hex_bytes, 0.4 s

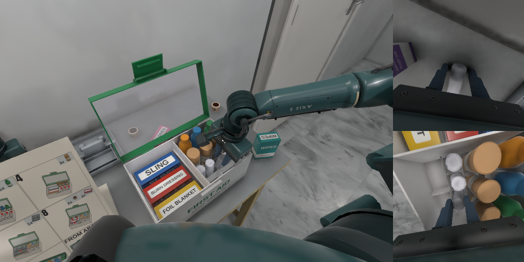R 76 472 330, -10 99 9, -60 -13 79, 24. L -555 539 310, -2 100 0, 69 1 72, 45. Base. Head -22 47. Camera 554, 0 73 68, 100 0 0

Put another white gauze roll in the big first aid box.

8028048017F87FB7FEA46800800800800800800AF4800800800800800
